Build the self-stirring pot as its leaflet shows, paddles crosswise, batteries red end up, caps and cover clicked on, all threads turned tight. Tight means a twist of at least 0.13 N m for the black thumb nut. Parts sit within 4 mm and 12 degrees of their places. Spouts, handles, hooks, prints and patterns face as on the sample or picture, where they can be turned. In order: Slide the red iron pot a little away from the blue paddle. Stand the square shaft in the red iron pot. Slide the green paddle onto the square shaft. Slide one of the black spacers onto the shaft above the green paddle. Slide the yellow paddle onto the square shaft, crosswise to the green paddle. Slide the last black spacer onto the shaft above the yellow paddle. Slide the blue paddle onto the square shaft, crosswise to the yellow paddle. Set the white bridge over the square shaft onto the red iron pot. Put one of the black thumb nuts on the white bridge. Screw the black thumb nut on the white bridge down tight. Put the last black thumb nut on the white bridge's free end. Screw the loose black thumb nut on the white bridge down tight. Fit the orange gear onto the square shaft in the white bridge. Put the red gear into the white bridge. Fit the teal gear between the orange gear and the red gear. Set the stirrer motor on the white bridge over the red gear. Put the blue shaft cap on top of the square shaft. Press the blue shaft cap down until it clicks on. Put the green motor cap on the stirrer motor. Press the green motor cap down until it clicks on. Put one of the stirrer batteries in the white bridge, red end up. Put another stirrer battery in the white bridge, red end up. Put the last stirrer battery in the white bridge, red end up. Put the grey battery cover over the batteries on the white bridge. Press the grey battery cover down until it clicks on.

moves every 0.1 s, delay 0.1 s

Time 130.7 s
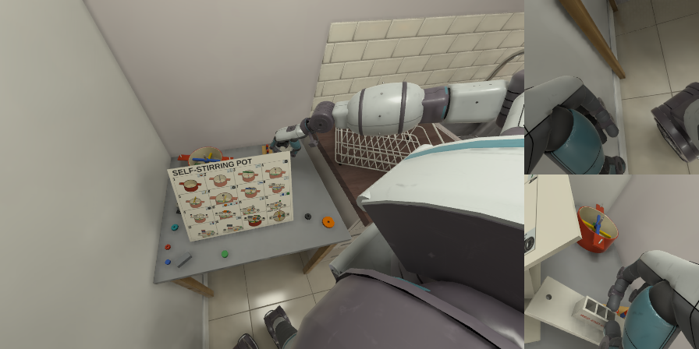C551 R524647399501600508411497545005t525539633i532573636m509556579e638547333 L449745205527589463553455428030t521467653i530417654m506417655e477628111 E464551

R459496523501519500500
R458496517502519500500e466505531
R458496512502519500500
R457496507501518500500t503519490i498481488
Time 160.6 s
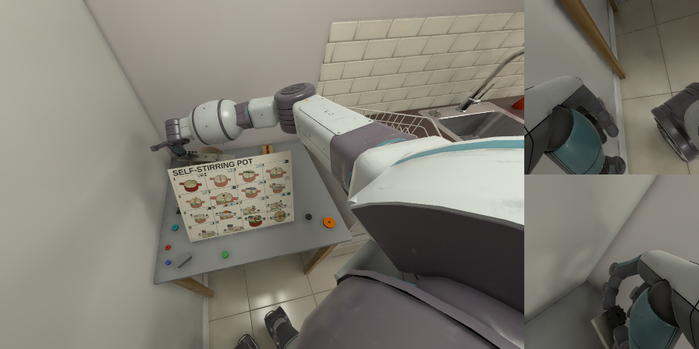C551 R402663411497600503449496586002t511541633i539571634m509555588e526574369 L449745204527589464553455428030t521467653i530417654m506417655e478627110 E464551

Rt505504499i496497499
Rt506503498i495498498
Rt507503498i494498498
Rt508503498i494498498
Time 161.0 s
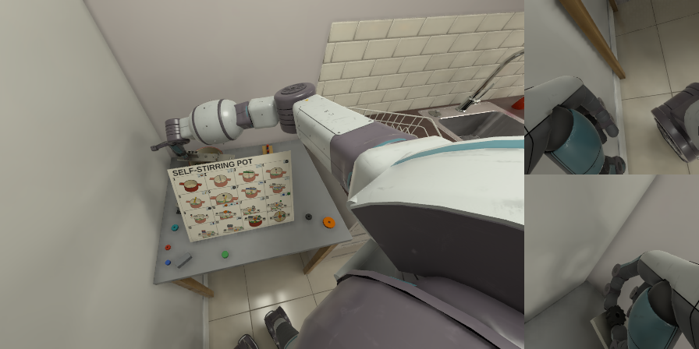C551 R402663411497600503449496586004t514540633i536573635m509555588e526574369 L449745204527589464553455428030t521467653i530417654m506417655e478627110 E464551

Rt509504498i494497498
Rt508504498i494497498
Rt507505497
Rt506505497
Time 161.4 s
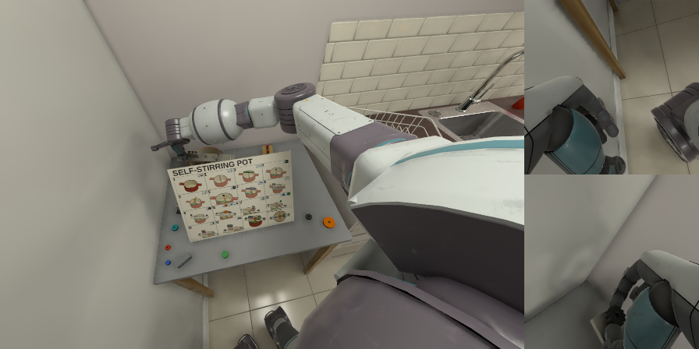C551 R402663411497600503449496586009t523537633i528577635m509555588e526574369 L449745204527589464553455428030t521467653i530417654m506417655e478627110 E464551

Rt503499499i499501500
Rt501498499i499504500
Rt500498499i500504499
Rt495499500i505502500
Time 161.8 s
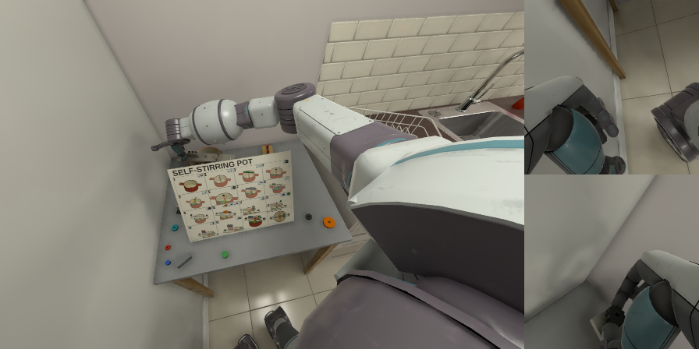C551 R402663411497600503449496586012t526535632i526579635m509555588e526574369 L449745204527589464553455428030t521467653i530417654m506417655e478627110 E464551

Rt488501500i510499500
Rt484504500i513495500
Rt488505500i510494500
Rt495506500i504494500
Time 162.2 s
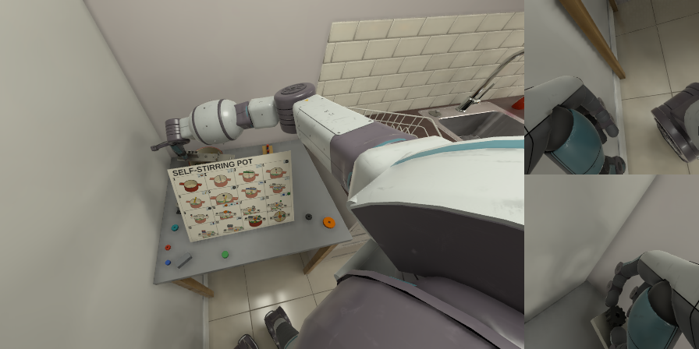C551 R402663411497600503449496586009t512537632i539578635m509555588e526574369 L449745204527589464553455428030t521467653i530417654m506417655e478627110 E464551

Rt501507500i498493499
Rt504508499i495493498
Rt505506498
Rt505504498
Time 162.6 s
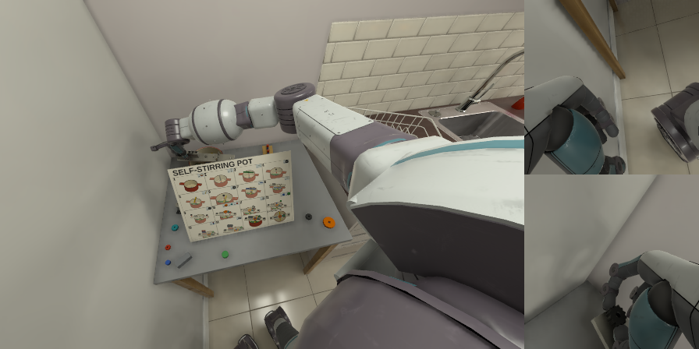C551 R402663411497600503449496586002t511541633i539572635m509555588e526574369 L449745204527589464553455428030t521467653i530417654m506417655e478627110 E464551

Rt506503498i497497498
Rt507503498i495498498
Rt508503498i494498498
Rt508503498i493498498
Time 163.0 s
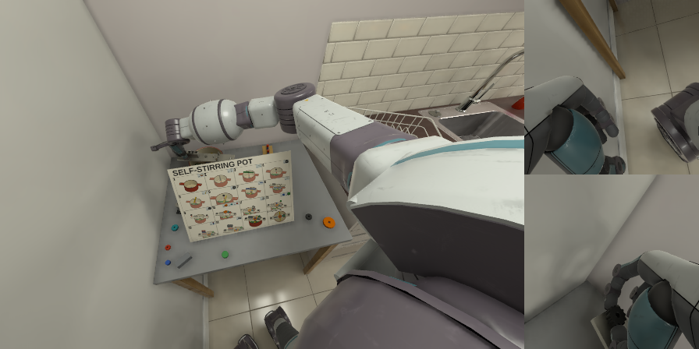C551 R402663411497600503449496586005t515539633i536574635m509555588e526574369 L449745204527589464553455428030t521467653i530417654m506417655e478627110 E464551

Rt509504498i494497498
Rt508505498i495496498
Rt506505498
Rt502500499i498501499
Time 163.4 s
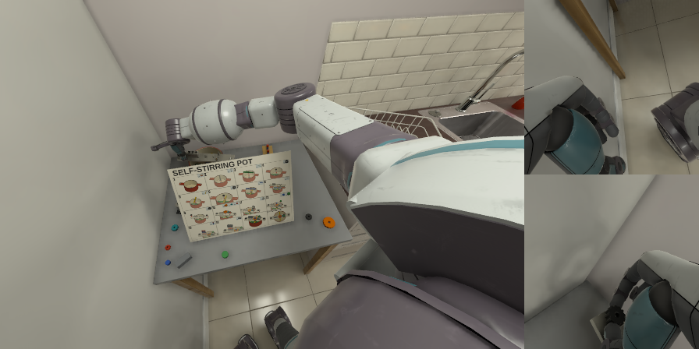C551 R402663411497600503449496586009t524537633i527577636m509555588e526574369 L449745204527589464553455428030t521467653i530417654m506417655e478627110 E464551

Rt501499499i499504500
Rt501498499i499505500
Rt498498500i503503500
Rt491500500i508500500
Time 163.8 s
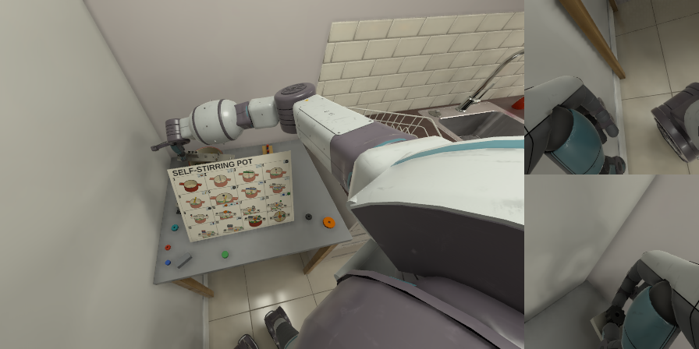C551 R402663411497600503449496586013t526535633i526581635m509555588e526574369 L449745204527589464553455428030t521467653i530417654m506417655e478627110 E464551

Rt486502500i513496500
Rt486505500i512494500
Rt492505499i506494499
Rt499507499i500493498
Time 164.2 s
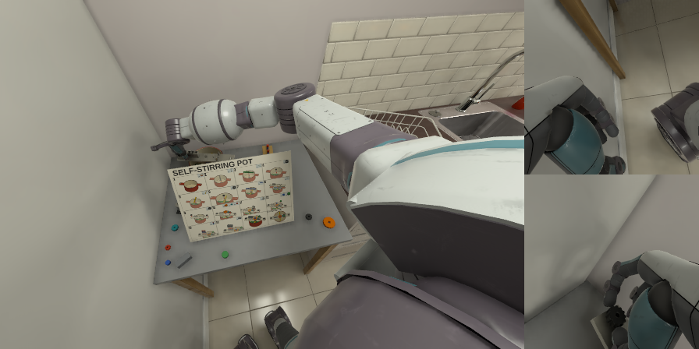C551 R402663411497600503449496586008t510537633i541577635m509555588e526574369 L449745204527589464553455428030t521467653i530417654m506417655e478627110 E464551

Rt503508499i496492498
Rt504508499i496493499
Rt505505499i497496499
Rt505504498i496497498
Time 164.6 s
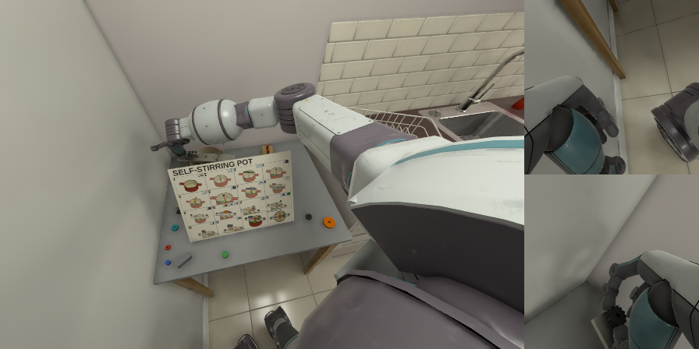C551 R402663411497600503449496586001t511541633i539571635m509555588e526574369 L449745204527589464553455428030t521467653i530417654m506417655e478627110 E464551

Rt506503498i495498498
Rt508502498i494498498
Rt509503498i494498498
Rt509504498i494497498
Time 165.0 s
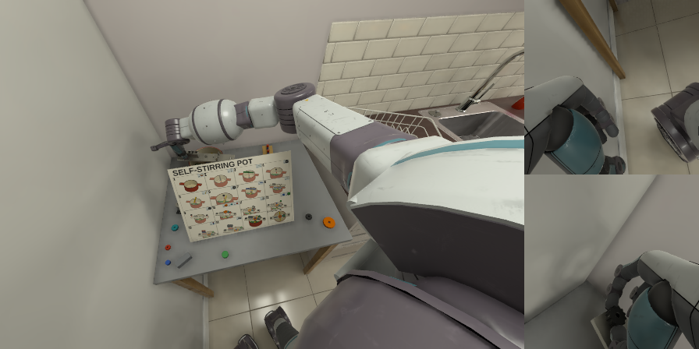C551 R402663411497600503449496586006t516538633i534575636m509555588e526574369 L449745204527589464553455428030t521467653i530417654m506417655e478627110 E464551

Rt508504498i494496498
Rt507505498
hold
Rt502499499i499502499
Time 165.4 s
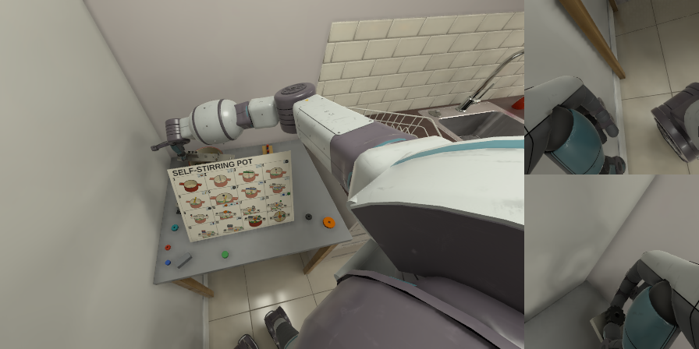C551 R402663411497600503449496586009t525536633i527577636m509555588e526574369 L449745204527589464553455428030t521467653i530417654m506417655e478627110 E464551

Rt501498499i499505500
Rt499498499i500504499
Rt494499500i506502500
Rt488501500i512498500
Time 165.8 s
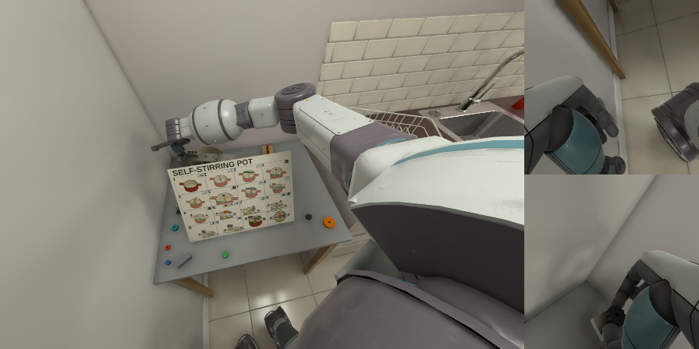C551 R402663411497600503449496586013t525534632i526581635m509555588e526574369 L449745204527589464553455428030t521467653i530417654m506417655e478627110 E464551

Rt485504500i514494500
Rt489505500i509493500
Rt496506499i502494499
Rt502507499i497493498
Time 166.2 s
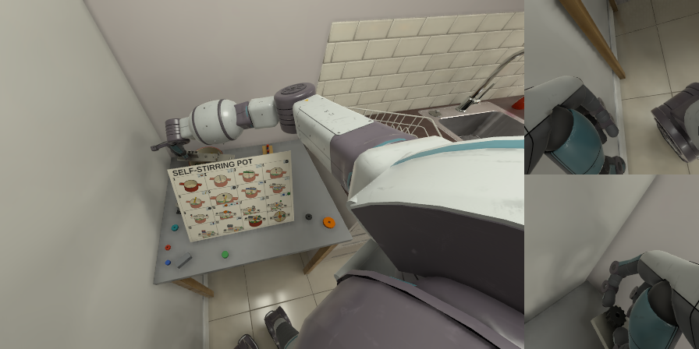C551 R402663411497600503449496586007t510538633i541575635m509555588e526574369 L449745204527589464553455428030t521467653i530417654m506417655e478627110 E464551

Rt504508498i495493498
Rt504506499
Rt505504499i497497499
Rt506503499i496497498
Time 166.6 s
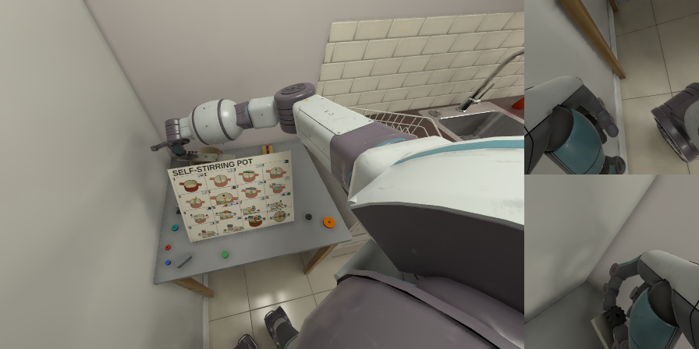C551 R402663411497600503449496586001t511541633i539571635m509555588e526574369 L449745204527589464553455428030t521467653i530417654m506417655e478627110 E464551

Rt507503498i495498498
Rt508502498i494498498
Rt509503498i493498498
Rt509504498i493497498
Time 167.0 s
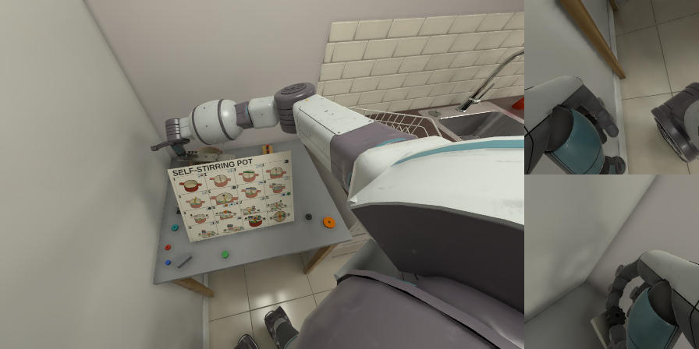C551 R402663411497600503449496586006t517538633i533575635m509555588e526574369 L449745204527589464553455428030t521467653i530417654m506417655e478627110 E464551

Rt508504498
Rt507505498
Rt503500499i499500499
Rt501498499i499504500
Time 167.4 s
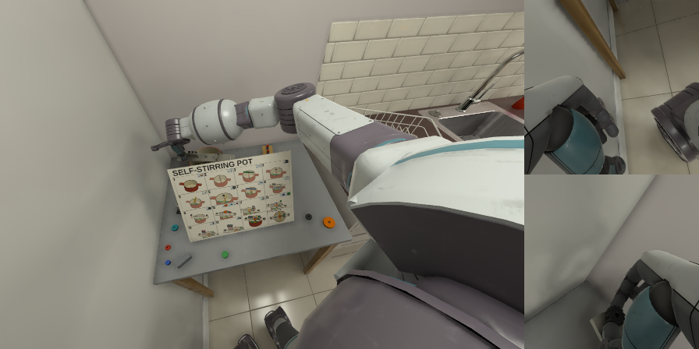C551 R402663411497600503449496586009t526536633i527577635m509555588e526574369 L449745204527589464553455428030t521467653i530417654m506417655e478627110 E464551

Rt500498499
Rt496499500i504502500
Rt489501500i509499500
Rt485503500i514496499
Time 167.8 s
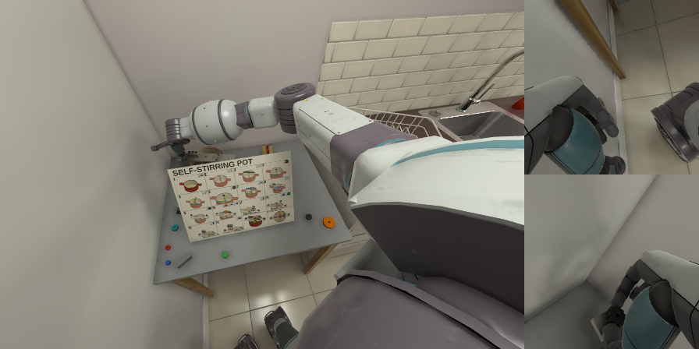C551 R402663411497600503449496586013t524534633i529581635m509555588e526574369 L449745204527589464553455428030t521467653i530417654m506417655e478627110 E464551

Rt486505500i511494500
Rt494505499i505494499
Rt501507499i499493499
Rt504508499i496493498
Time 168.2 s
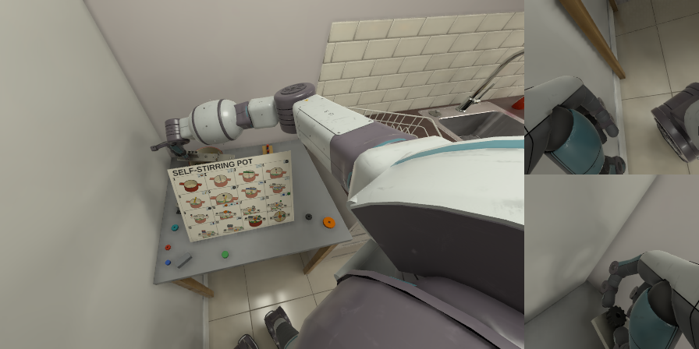C551 R402663411497600503449496586005t510539633i541574635m509555588e526574369 L449745204527589464553455428030t521467653i530417654m506417655e478627110 E464551

Rt505506499i496494498
Ri496496499
Rt505503499i496497499
Rt506503498i495498498
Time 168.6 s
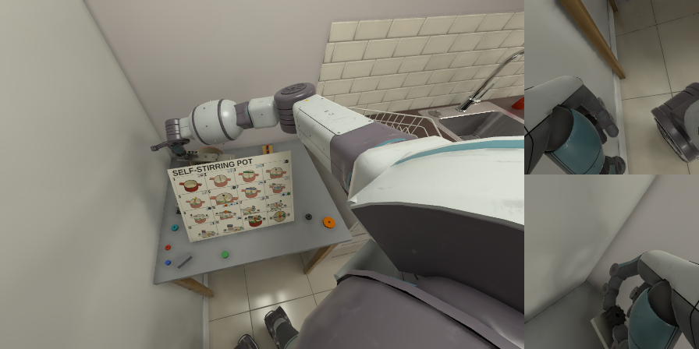C551 R402663411497600503449496586002t512541633i538572635m509555588e526574369 L449745204527589464553455428030t521467653i530417654m506417655e478627110 E464551

Rt508502498i494498498
Rt509503498i494498498
Rt509504498i494497498
Rt508504498i494496498
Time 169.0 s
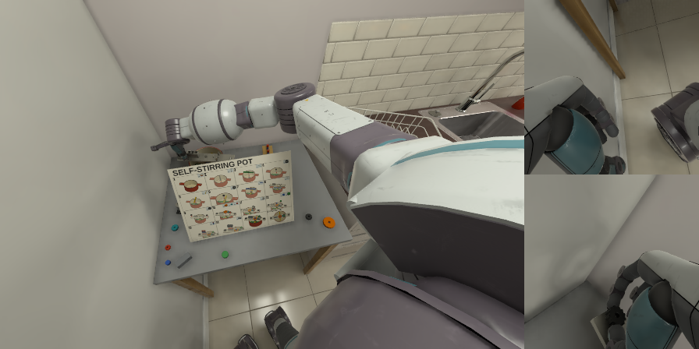C551 R402663411497600503449496586007t519538633i532576636m509555588e526574369 L449745204527589464553455428030t521467653i530417654m506417655e478627110 E464551

Rt507505498
Rt503500499i498500499
Rt502499499i500503499
Rt501498499i499504499
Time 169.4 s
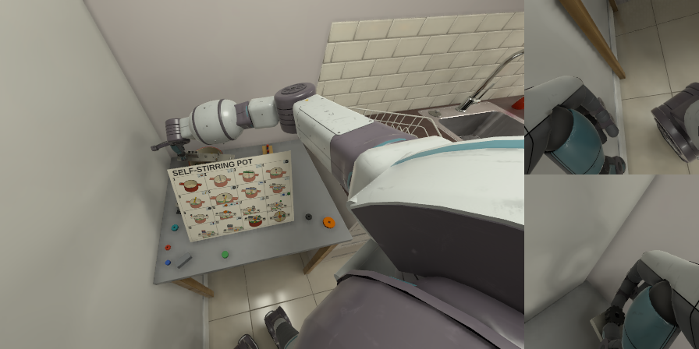C551 R402663411497600503449496586010t525536633i526578635m509555588e526574369 L449745204527589464553455428030t521467653i530417654m506417655e478627110 E464551

Rt499498499i502503499
Rt492500500i507500500
Rt486502500i512497500
Rt485505500i513494500
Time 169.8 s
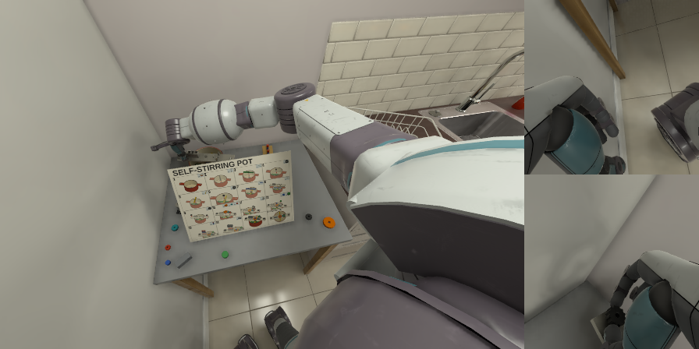C551 R402663411497600503449496586013t520534633i531581635m509555588e526574369 L449745204527589464553455428030t521467653i530417654m506417655e478627110 E464551

Rt491505500i508494500
Rt498506500i501494500
Rt503507499i497493499
Rt504508498i495493498
